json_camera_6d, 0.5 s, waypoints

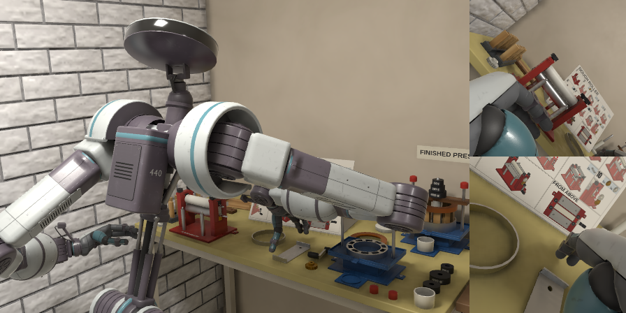R 189 300 1605, 13 98 16, 66 -21 73, 119, tips 21 -36 140, 30 151 139, 6 151 140. L -378 286 1620, 97 4 -22, -23 24 -94, 60, tips 21 -18 153, 30 -98 155, 6 -98 154. Base. Camera 675, -5 -98 -20
{"right": {"position": [0.189, 0.300, 1.605], "rotation": [-0.743, -0.011, 0.669, 0.656, -0.208, 0.725], "gripper": 0.119, "thumb": [0.021, -0.036, 0.140], "index": [0.030, 0.151, 0.139], "middle": [0.006, 0.151, 0.140]}, "left": {"position": [-0.378, 0.286, 1.620], "rotation": [-0.014, -0.969, -0.247, -0.225, 0.244, -0.943], "gripper": 0.060, "thumb": [0.021, -0.018, 0.153], "index": [0.030, -0.098, 0.155], "middle": [0.006, -0.098, 0.154]}, "base": [0.000, 0.000, 0.000]}

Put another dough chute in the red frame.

{"right": {"position": [0.189, 0.328, 1.612], "rotation": [-0.743, -0.010, 0.669, 0.656, -0.207, 0.726], "gripper": 0.119, "thumb": [0.021, -0.036, 0.140], "index": [0.030, 0.151, 0.139], "middle": [0.006, 0.152, 0.140]}, "left": {"position": [-0.378, 0.287, 1.621], "rotation": [-0.014, -0.969, -0.247, -0.225, 0.243, -0.943], "gripper": 0.060, "thumb": [0.022, -0.018, 0.153], "index": [0.030, -0.098, 0.155], "middle": [0.006, -0.098, 0.154]}, "base": [0.000, 0.000, 0.000]}
